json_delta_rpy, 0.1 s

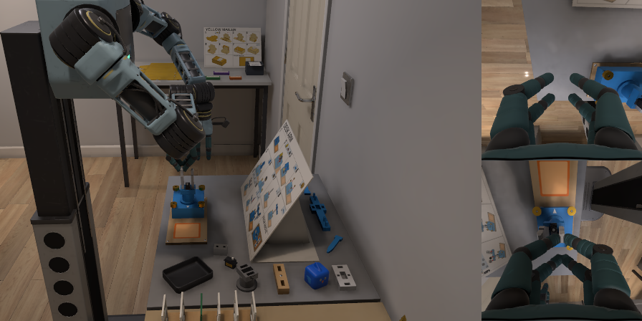R 237 89 972, -3 0 -100, -100 0 3, 1, tips 19 -8 129, 19 9 130, -19 5 130, -19 -5 130. L 301 261 930, 0 -1 -100, 0 -100 1, 22, tips 18 19 131, 19 -19 131, -19 -19 131, -19 19 131. Base. Camera 319 -1141 1572, 7 90 -43, 100 -7 2

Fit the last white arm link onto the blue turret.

{"right": {"position": {"x": 0.1, "y": -0.2, "z": -1.6}, "grip": 0.00}}
